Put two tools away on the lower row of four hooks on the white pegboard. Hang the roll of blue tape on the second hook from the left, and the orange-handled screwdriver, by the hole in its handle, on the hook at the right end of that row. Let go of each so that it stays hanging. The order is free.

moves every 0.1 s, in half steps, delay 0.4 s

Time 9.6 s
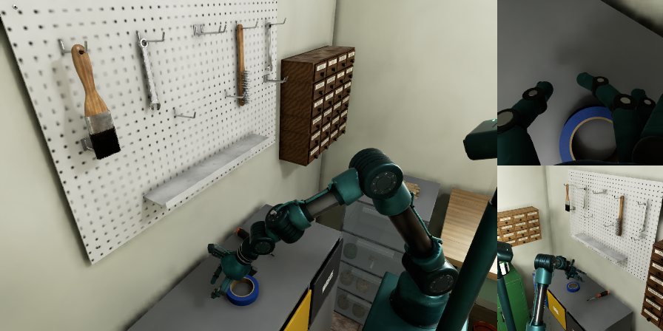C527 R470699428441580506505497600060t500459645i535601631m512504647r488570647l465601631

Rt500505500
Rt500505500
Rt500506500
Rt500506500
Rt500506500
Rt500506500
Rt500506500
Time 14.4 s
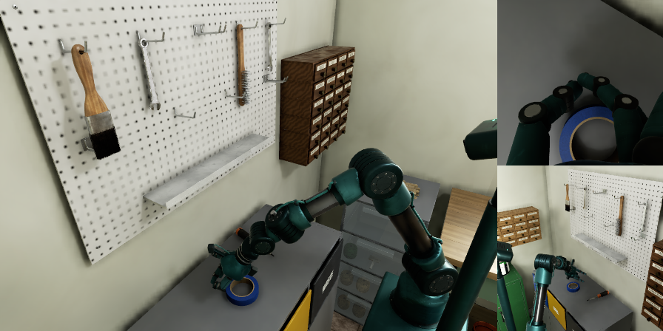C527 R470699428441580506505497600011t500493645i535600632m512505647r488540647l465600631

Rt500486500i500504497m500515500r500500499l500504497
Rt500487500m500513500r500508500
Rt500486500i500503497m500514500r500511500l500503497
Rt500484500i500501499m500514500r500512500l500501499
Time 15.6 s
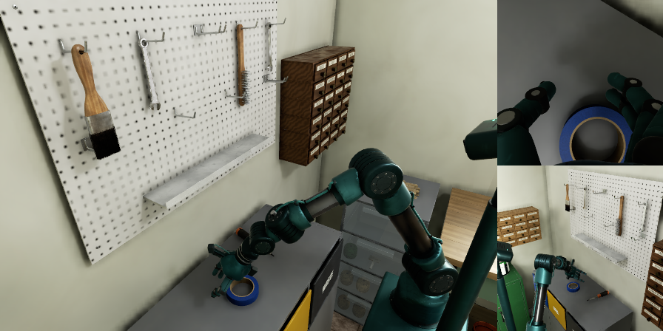C527 R470699428441580506505497600059t500462645i535603629m512539647r488539647l465603629

R521496506t500486500m500511500r500511500
R537492510t500488500m500509500r500509500
R551488513500502500500t500485499m500508500r500508500
R563484513m500506500r500506500
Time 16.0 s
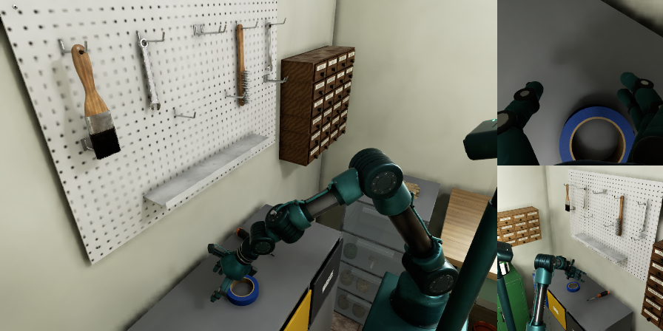C527 R470699428441580506505497600091t500445645i535603629m512555647r488555647l465603629

R571484516501502498500t500493500m500506500r500506500
R565486516501504498500t500497500m500505500r500505500
R553490513
R538492508t500499500m500501500
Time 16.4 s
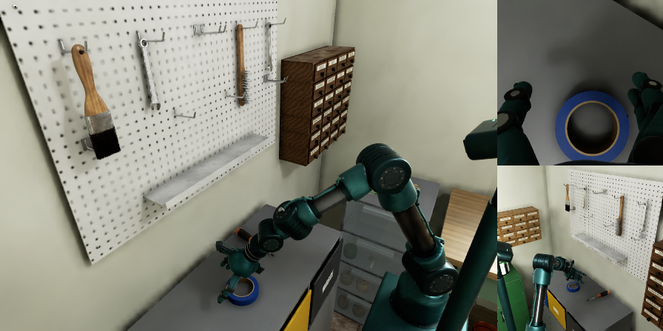C527 R477698430440580506506497600117t500432645i535603629m512567647r488567647l465603629

R524496505
R510498502
hold
hold
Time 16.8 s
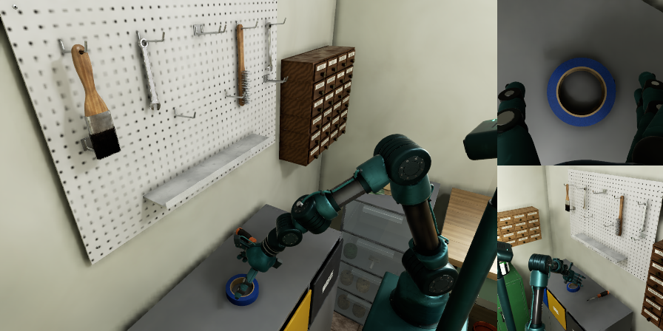C527 R491695432441580508508496600126t500425645i535603629m512574647r488574647l465603629

R496512500499500497500m500499500r500499500
R493524502500500496500t500504500m500496500r500495500
R489542500500500496500t500505500m500495500
R485554499500500496500
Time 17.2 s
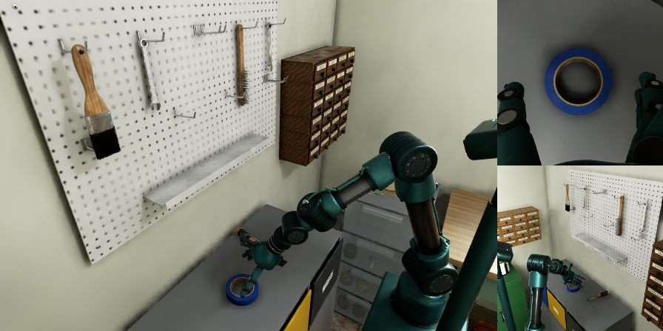C527 R494694433441580508508496600126t500424645i535603629m512574647r488574647l465603629

R487558500500500496500t500503499m500497499r500497499
R491550501t500501500i500499501m500499500r500499500l500499501
R496536500501500498500t500507502i500496504m500494501r500494501l500495504
R500524500t500501500i500499500m500499500r500499500l500499500
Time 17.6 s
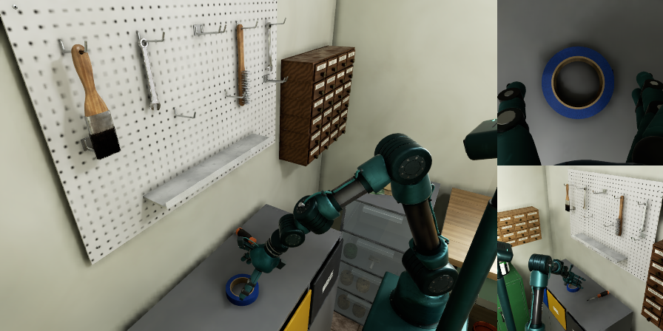C527 R493698433443582507508496600126t500426645i535603629m512571647r488571647l465603629

Rt500504499i500500499m500496499r500496499l500501499
R500504500t500502499i500502498m500497499
Rt500502499r500497499l500502499
R500500500t500503499m500495500r500495500
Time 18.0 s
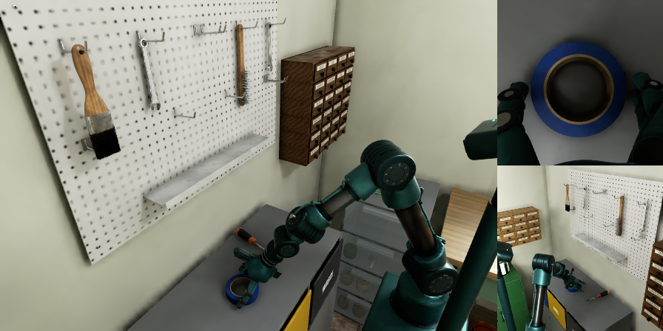C527 R490710433445583507508496600119t500430645i535602630m512567647r488567647l465602630

Rm500495500r500494500
Rt500504500m500495500r500494500
Rt500499500m500495500r500499500
Rt500506502i500498502m500496501r500495501l500499501
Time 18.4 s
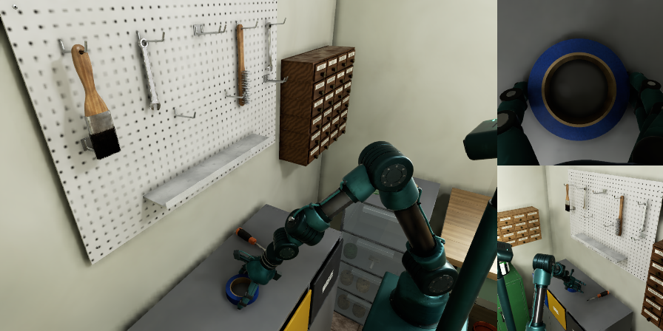C527 R490711433445583507508496600111t500434645i535603629m512562647r488563646l465603628

R500498500t500514503i500494505m500491502r500490502l500496504
R500496500t500521503m500487502r500485502l500493506
R500490500i500494505m500487501l500492506
R500482500t500520502i500494505m500485501r500484501l500493505
R500470500i500494505l500494505
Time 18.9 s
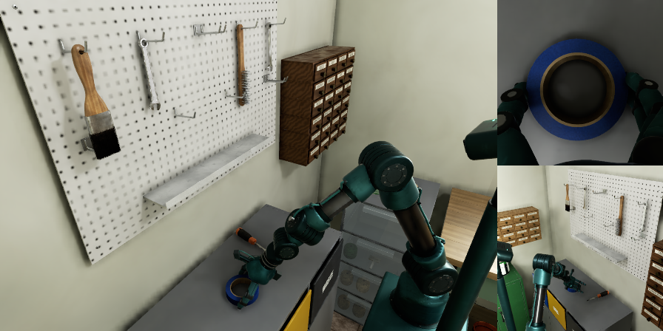C527 R490711433445583507508496600106t500434644i535603629m512558646r488559646l465603629

R500458500i500493505l500493504
R500454500i500493504l500493504
R500458500l500493504
R500474500i500495503l500493504
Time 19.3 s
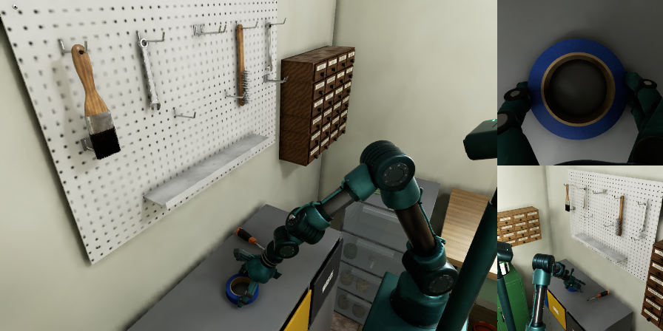C527 R490710433445583507508496600103t500436645i535597634m512557647r488558647l465596635

Ri500493504l500493504
hold
Rl500496502
R500496500t500517502i500497501m500486501r500485501l500497501
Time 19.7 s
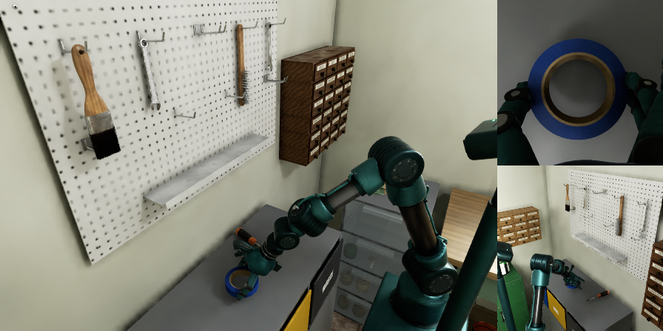C527 R490700433445583507508496600103t500437645i535587640m512557647r488558647l465587640

R500486500500502504500t500514502m500488501r500488501
R501474498504504508500t500512502i500498501m500490501r500489501l500498501
R503454497506508513500t500511501i500498501m500492500r500491500
R503434497509510521500t500510501m500493500r500492500
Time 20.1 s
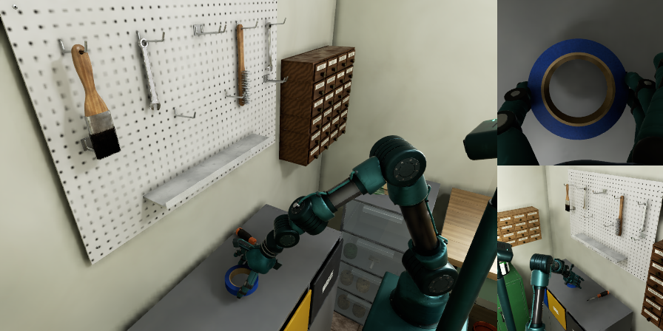C527 R490699433445583507508496600103t500437645i535581644m512557647r488558647l465580644

R506414496512512526500
R506402496512512530500t500509502m500494501r500493501
R506394496513514533500
R504394495513514533500t500508501
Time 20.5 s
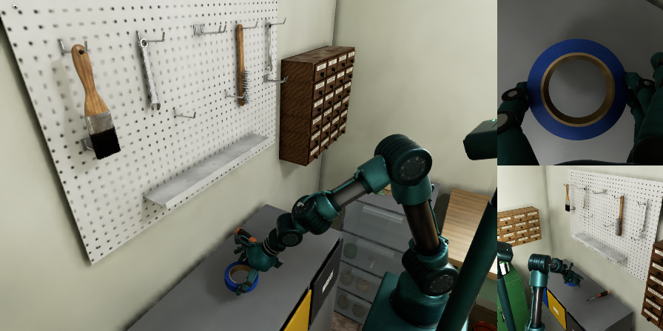C527 R490695433442581510510495599104t500436645i535579645m512557647r488558647l465578645

R505396493513514533500r500493501
R504396495513514533500
R502396494513514533500
R501398496513512533500
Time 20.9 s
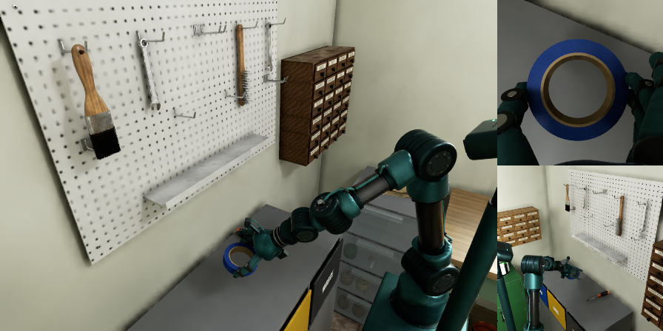C527 R491676433429567522520490597104t500436644i535578645m512558647r488558646l465578645

R499394497513512535500r500494501
R497396501513512535500m500495501
R496398500513512535500
R493396502515510535500
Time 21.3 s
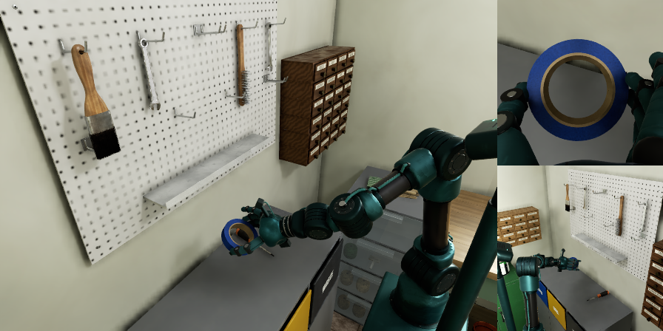C527 R492650432418543537534487593104t500436644i535578645m512558647r488558646l465577645

R490396503513510535500
R490394503512510537500
R492396504512510537500
R490398503513510535500
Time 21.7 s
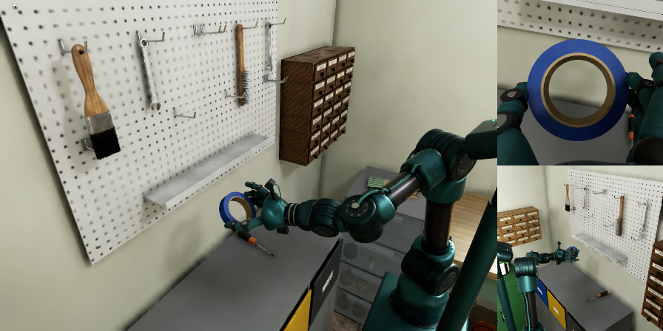C527 R492627432413518547545488588104t500436644i535578645m512558647r488559646l465577645

R487398506513508533500
R482402508511506528500
R475406514509504522500
R471410519508504518500
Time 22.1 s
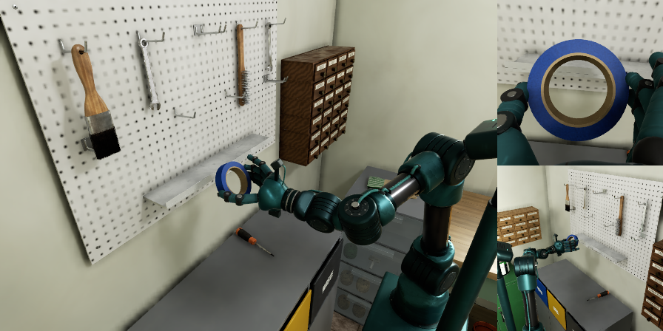C527 R490604432416492553554492584104t500436644i535578645m512558647r488559646l465577645

R471424519506502513500
R474438518503502510500
R480456514502500507500
R486474508503500503500
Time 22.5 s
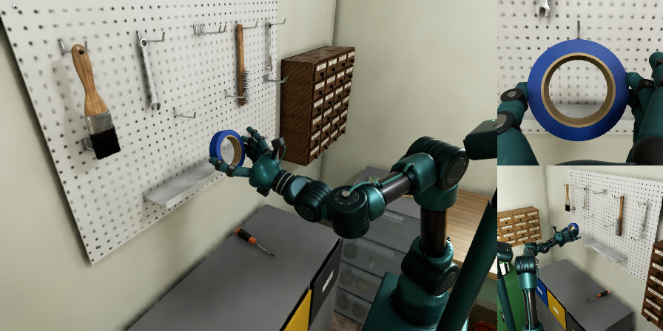C527 R487582434422471556559497581104t500436644i535578645m512558647r488559646l465577645

R494486504
hold
hold
R502498501499500502500
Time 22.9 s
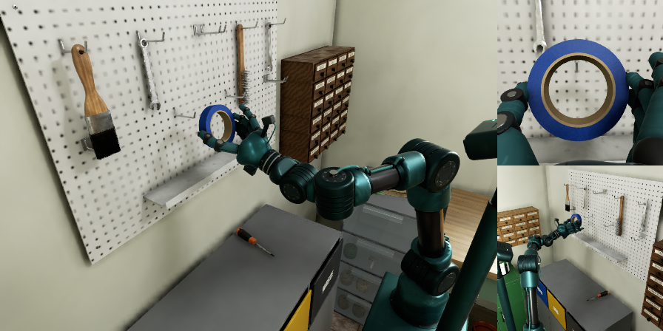C527 R481568438426465557561499579104t500436644i535578645m512558647r488559646l465577645

hold
R500500500
hold
hold
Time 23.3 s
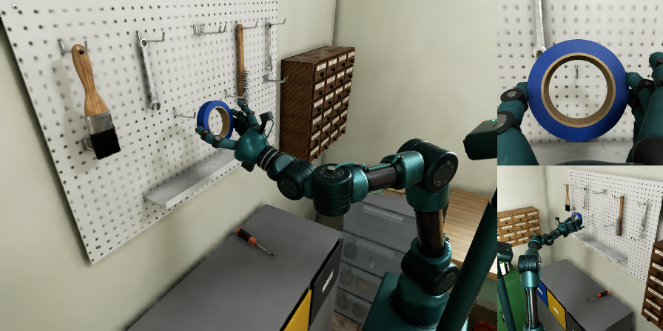C527 R480567439426464556561499579104t500436644i535578645m512558647r488559646l465577645

R492500505502500501500
R481502512503500503500
R466504522504500506500
R453504527505500508500
R444506535505500508500
R444506537507500509500
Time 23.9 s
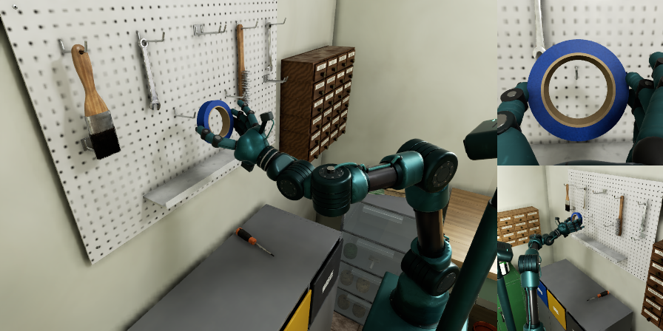C527 R480566439426463556561499579104t500436644i535578645m512558647r488559646l465577645

R450510537507500509500
R454516532505498508500
R463522525504498506500
R474528518502500505500
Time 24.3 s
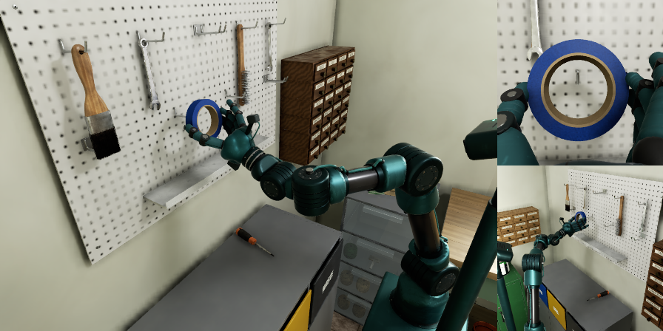C527 R471567445428457555561500579104t500436644i535578645m512558647r488559646l465577645

R483528511
R489526507502500501500
R496516505
R499510502t500506501m500496500r500495501
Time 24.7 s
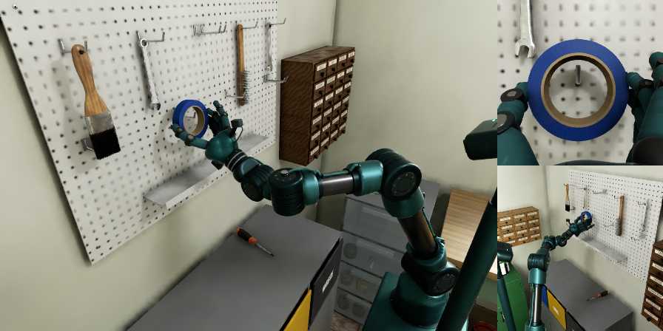C527 R461570452431451553561500580104t500436644i535578645m512558647r488559646l465577645

R500506500t500502500m500499500r500498500
Rt500499500m500501500r500501500
R500502500
Rt500499500m500501500r500501500
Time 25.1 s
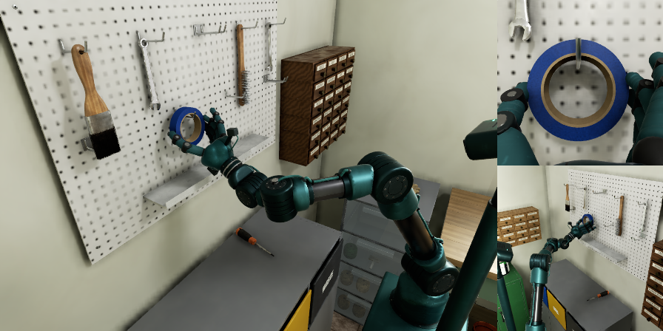C527 R459575454431450552561500580104t500436644i535578645m512558647r488559646l465577645

Rt500499500m500501500r500501500
Rt500497501m500503500r500503500
Rt500492501i500508496m500509500r500508500l500508496
Rt500491501i500514492m500511500r500511500l500514492
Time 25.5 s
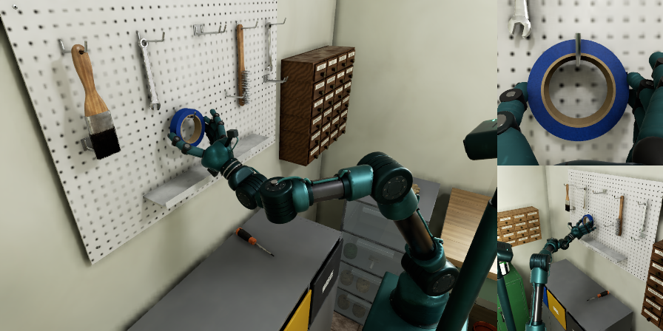C527 R459576454431449552561499580107t500435644i535578645m512560647r488560646l465577645

Rt500493500i500517489l500517489
Rt500497500i500516489l500516490
Rt500501500i500511492m500501500l500513491
Rt500501500i500507495l500509494
R503500499i500505496
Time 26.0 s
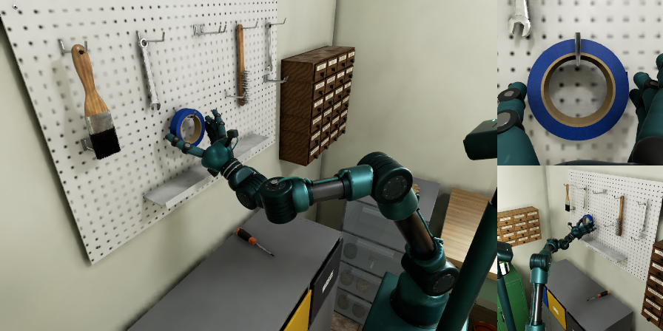C527 R459576454431449552561500580125t500426645i535587641m512570647r488570646l465586641

R511504493
R523508485498500499500l500502498
R538512474497502497500
R551520466496502494500t500502500m500497500r500497501l500502498
